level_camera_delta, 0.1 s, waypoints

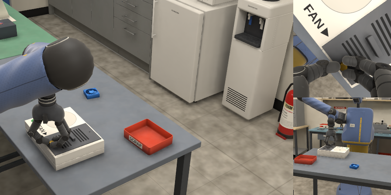R -306 951 1249, 0 100 -1, 100 0 -4, 3, tips 0 -15 158, 15 10 159, -15 11 160. Camera 1020, 2 51 86, 100 -5 0

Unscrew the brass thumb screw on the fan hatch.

R501500500500473500497t500505497i500497498m500494497
